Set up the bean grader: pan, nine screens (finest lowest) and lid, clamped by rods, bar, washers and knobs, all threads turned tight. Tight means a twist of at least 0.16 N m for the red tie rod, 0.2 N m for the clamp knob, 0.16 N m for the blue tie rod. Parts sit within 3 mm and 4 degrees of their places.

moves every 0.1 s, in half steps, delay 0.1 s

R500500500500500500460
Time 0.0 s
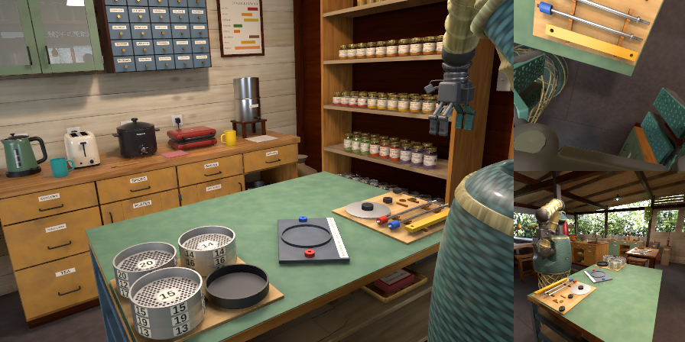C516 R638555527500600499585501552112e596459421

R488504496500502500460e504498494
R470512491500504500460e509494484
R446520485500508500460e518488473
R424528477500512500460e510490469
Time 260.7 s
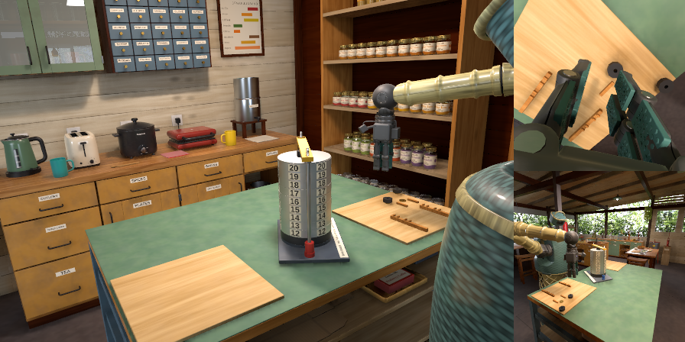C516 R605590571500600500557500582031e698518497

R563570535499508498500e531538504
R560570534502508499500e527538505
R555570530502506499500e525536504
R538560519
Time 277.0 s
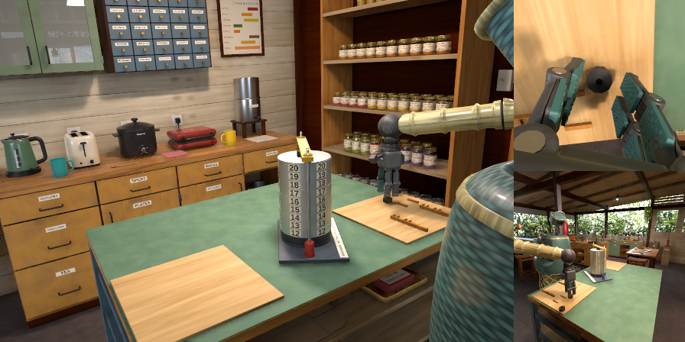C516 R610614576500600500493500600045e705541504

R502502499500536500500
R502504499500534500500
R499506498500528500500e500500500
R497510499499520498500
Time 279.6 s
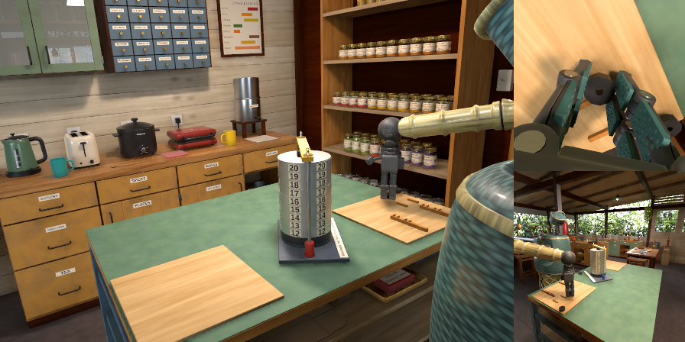C516 R610615576500600500528500596029e705540504

R452416477502454499500e477474502
R439422470500440500500e468474505
R433424466500434500500e462472507
R433428464500434500500e460474507
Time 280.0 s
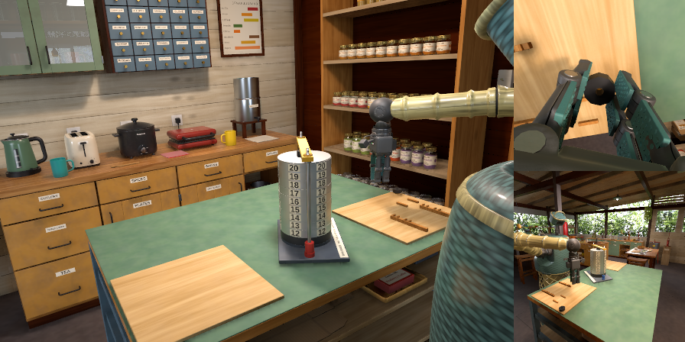C516 R599597570500600500490500599029e700534504

R433430464500434500500e458472506
R431430465500434500500e454474507
R431428465500434500500e450476509
R430430463500434500500e451476506
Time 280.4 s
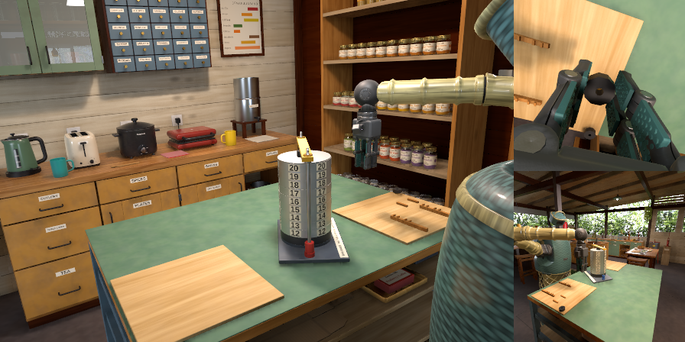C516 R584582563500600500443500582029e691528505

R432432462500434500500e449476505
R432432462500434500500e446476504
R427432462500434500500e444476503
R427434460500434500500e440478504
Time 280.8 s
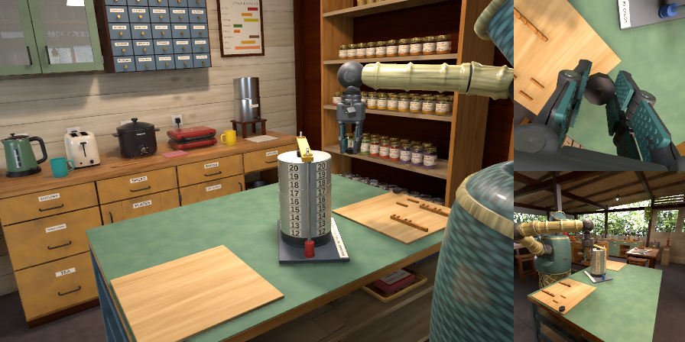C516 R569566555500600500410500543029e680523506

R429434461500436500500e439478502
R429436461500436500500e437478501
R427436460500436500500e434480499
R426438458500436500500e432482498
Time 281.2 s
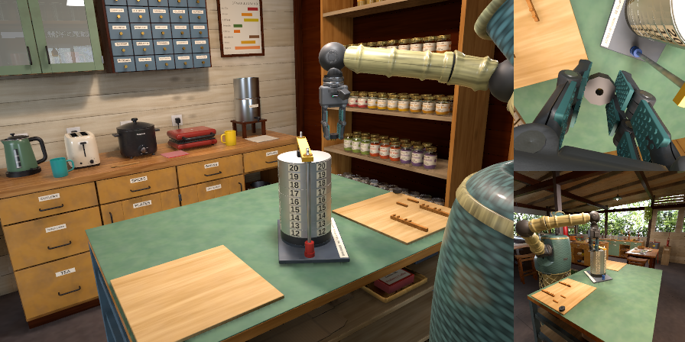C516 R554552546500600500400500495029e666518507

R429440459501436502500e432476492
R432444462501440502500e436458480
R445460468500452500500e449464480
R457484475500464500500
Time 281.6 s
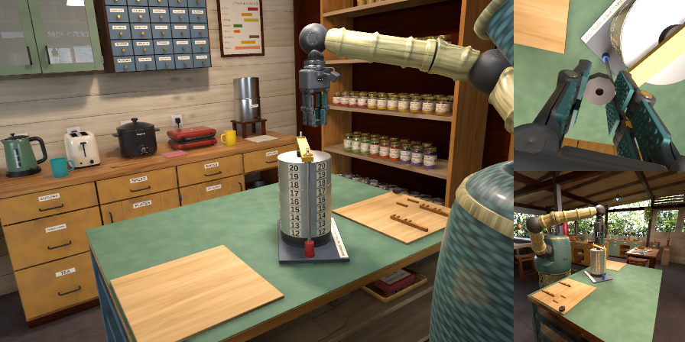C516 R538539538500600500413500451029e651511505

R476512487500480500500
R492528496501492502500
R499522496
hold
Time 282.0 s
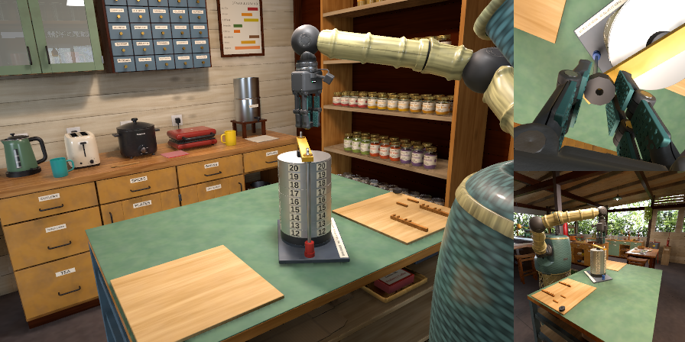C516 R534542535500600500420500440029e646510504

hold
hold
hold
hold
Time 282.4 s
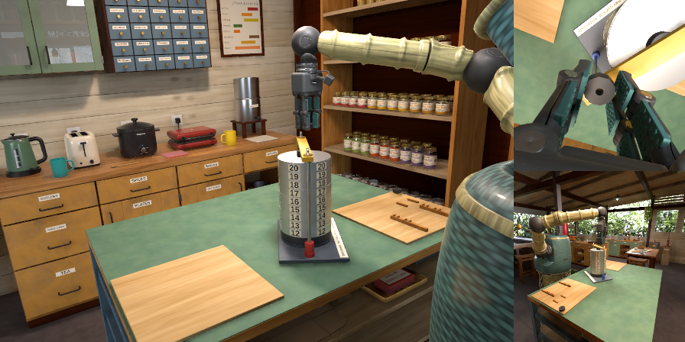C516 R534542535500600500420500440029e647511504

R498500501
R497500503
R496500506
R494500508
R493500509
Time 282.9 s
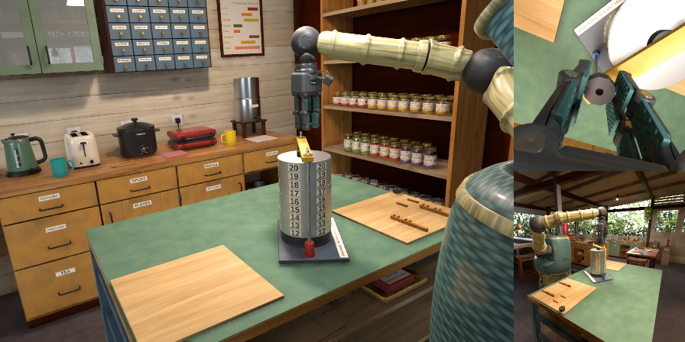C516 R533542536500600500420500440029e646511504

R492502507
R494502506
R494500506
R494500508
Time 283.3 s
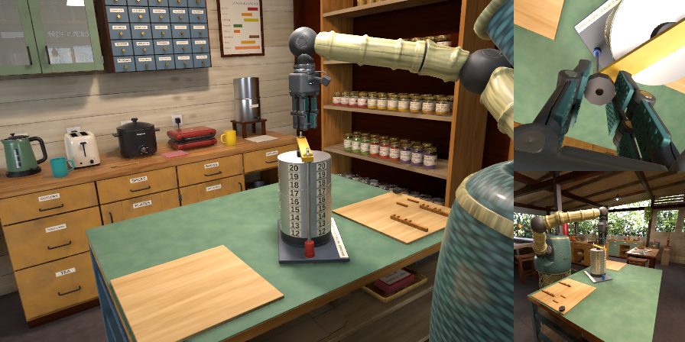C516 R532543538500600500420500440029e644511504

R494500508
R494500508
R494500506
R492500507
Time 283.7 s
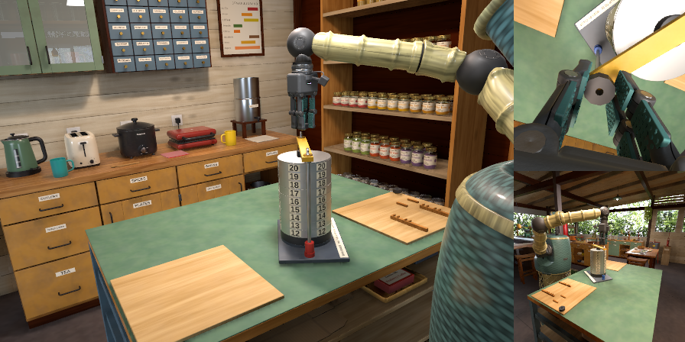C516 R531543540500600500420500440029e642511504

R494502506
R496506506e494510506
R497508503
R498508501
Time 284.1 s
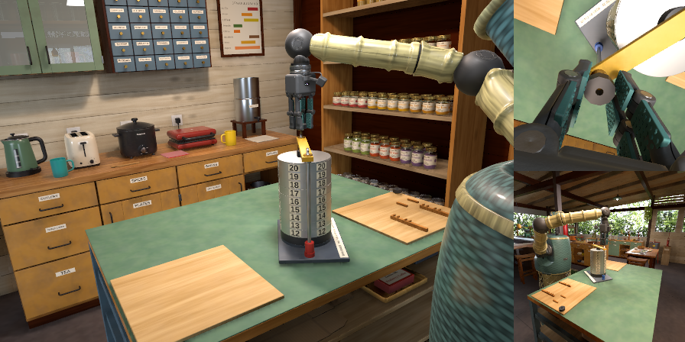C516 R530544541500600500420500440029e641512505

R499508498
R499510498
R500512500
R500510500
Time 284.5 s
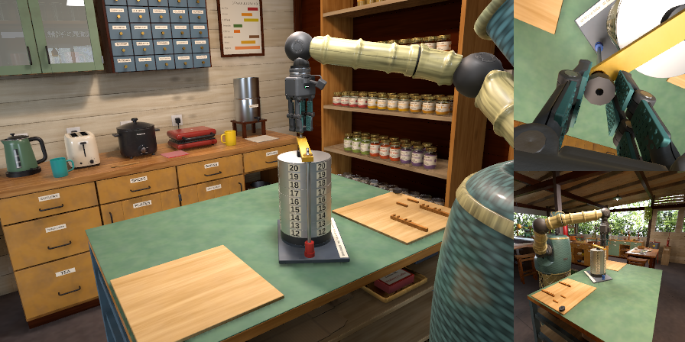C516 R529546542500600500420500440029e641513506

R500508500
R500508500
R500506500
R500500500
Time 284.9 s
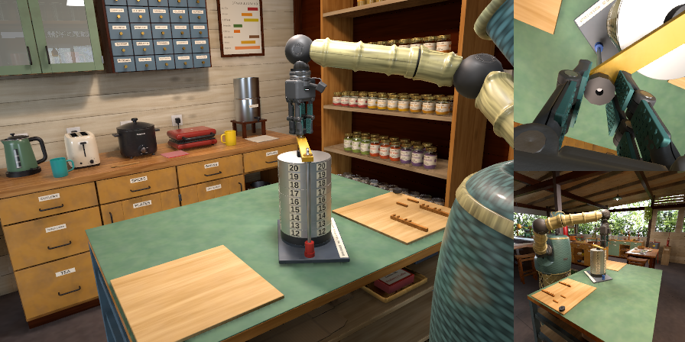C516 R529547542500600500420500440029e641514506

hold
hold
hold
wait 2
R500500500500506500500
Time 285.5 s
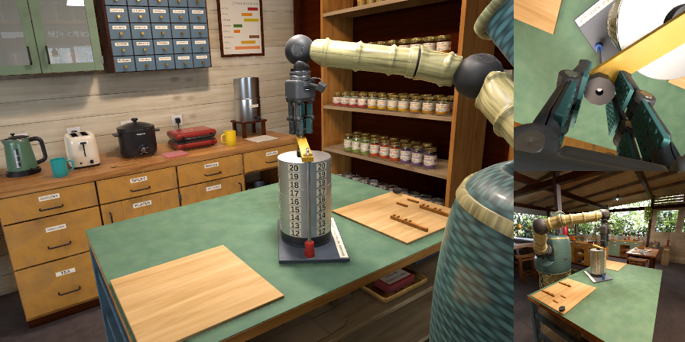C516 R529547542500600500420500440029e641514506

R500500500499544498500
R500500500499586498500e497476486
R500500500500604500500
R500500500500606500500e498472482
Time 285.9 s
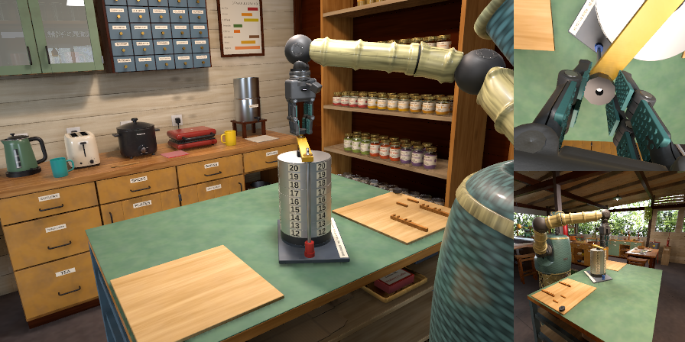C516 R529547542500600500402500479029e641511504

R500500500499608498500
R500500500500608500500e495470480
R500500500500608500500
R500500500500608500500e494468477
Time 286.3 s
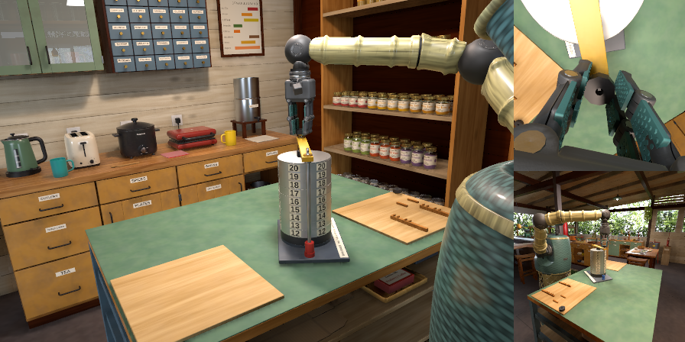C516 R529547542500600500418500557029e641505500

R500500500499608498500
R500500500500608500500e491468474
R500500500500606500500
R500500500500606500500
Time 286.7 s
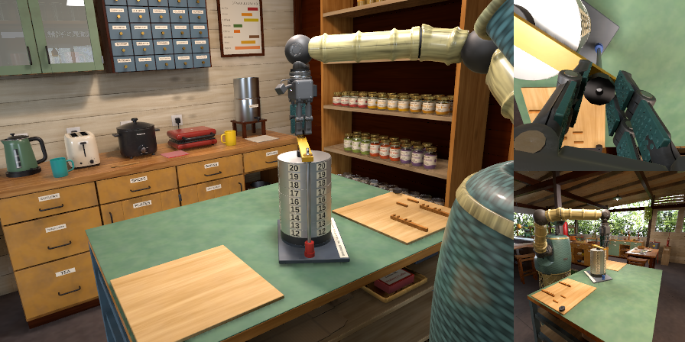C516 R529547542500600500486500599029e639497494

R500500500500608500500e486466471
R500500500500608500500
R500500500498606501500
R500500500498606501500e479468465
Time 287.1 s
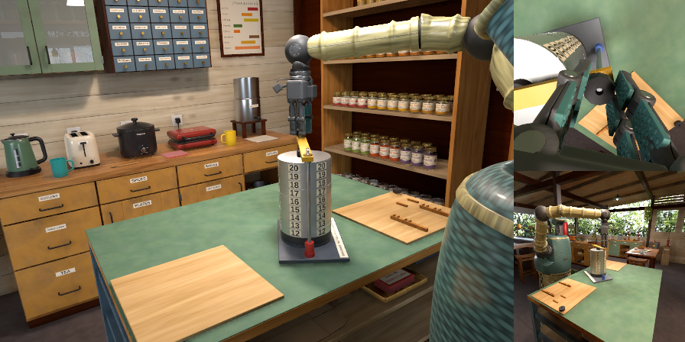C516 R529548542500600500563500578029e636489487

R500500500500608500500
R500500500500608500500e474470462
R500500500500608500500
R501500502498608501500
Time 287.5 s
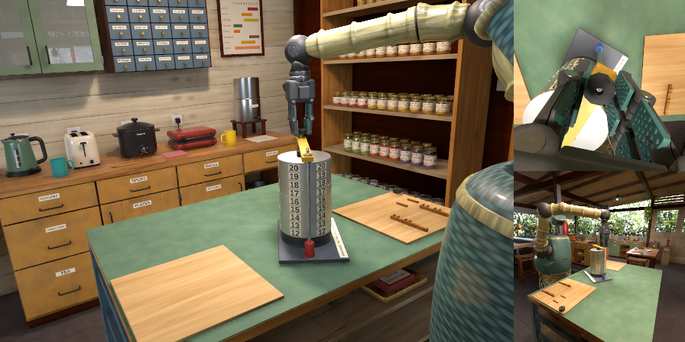C516 R529548542500600500600500507029e631482479

R500500500500606500500e467472459
R500500500500606500500
R501500502500606500500
R501500502500608500500e458478453
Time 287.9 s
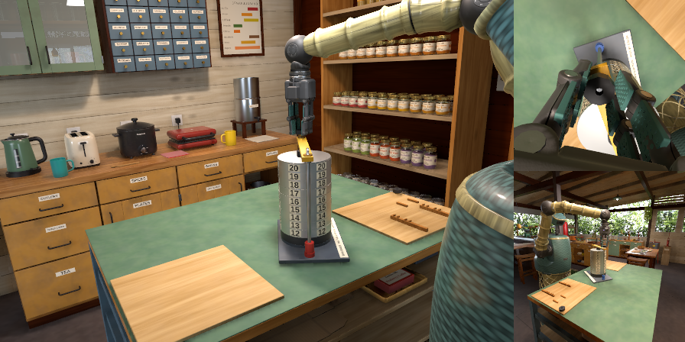C516 R529548541500600500574500432029e624476469

R501500502502608499500
R501500502502600499512e457484456
R501500502502562499500
hold
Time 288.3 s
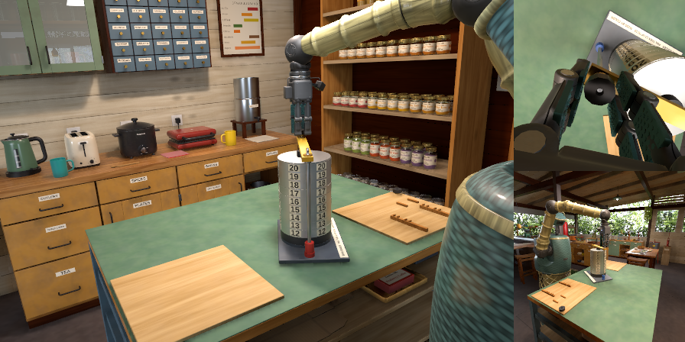C516 R529548542500600500507500400041e614472459

R499500498500502500500
R499500498500492500500
R497500499500454500500
R499500498500414500500
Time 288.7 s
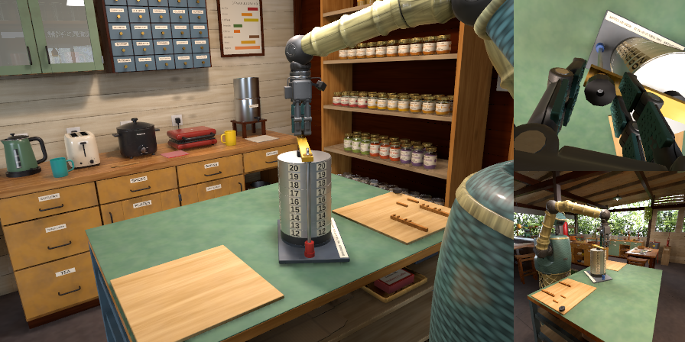C516 R529548542500600500510500401041e614471458

R503500501500398500500e544518548
R500500500500394500500
R500500500500394500500e540526550
R499500498500394500500
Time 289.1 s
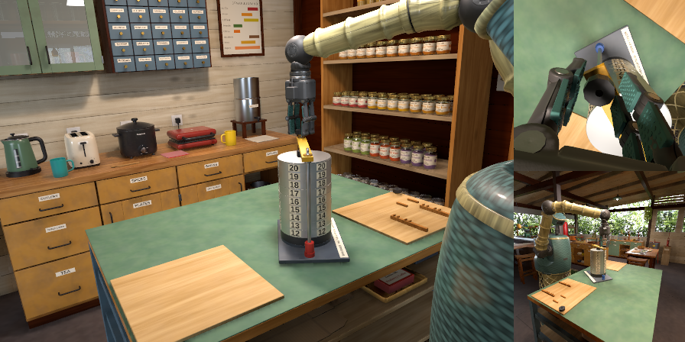C516 R529548542500600500577500436041e622475467

R500500500500396500500e535530547
R500500500500396500500
R499500498500394500500e530532545
R497500499500394500500
